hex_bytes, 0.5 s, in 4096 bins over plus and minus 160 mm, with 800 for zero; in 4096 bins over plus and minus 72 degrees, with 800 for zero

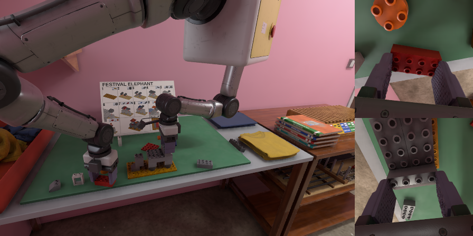R -24 379 621, 0 100 0, -30 0 95, 57. L -240 443 500, 0 100 0, 99 0 -13, 57. Base. Camera 486, 2 38 92, 100 -4 0

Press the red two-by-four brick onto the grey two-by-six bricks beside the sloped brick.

7F57FE7FA7FD8038003B5800800800800800800802800800800
